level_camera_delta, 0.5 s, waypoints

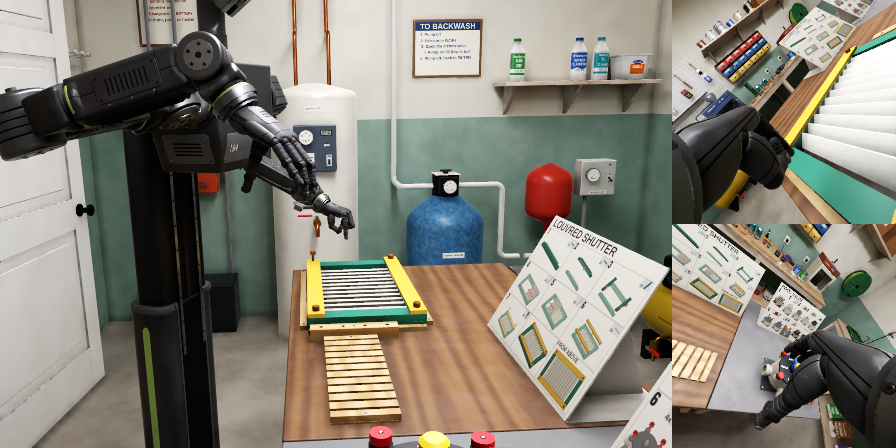R -85 125 819, 0 100 0, 94 0 -33, 81, tips 13 -10 103, 18 89 104, 3 90 105, -11 90 102, -24 88 86. L 22 419 1730, 30 94 -15, -84 33 42, 0, tips 18 -37 68, 15 -40 104, 5 -37 62, -8 -34 56, -19 -32 50. Base. Camera 539, 0 21 98, 100 2 0

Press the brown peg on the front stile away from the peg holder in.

R499501499500500500500 L397502493500500501500t500500500i500499501m500500500r500500500l500500500 B500500500
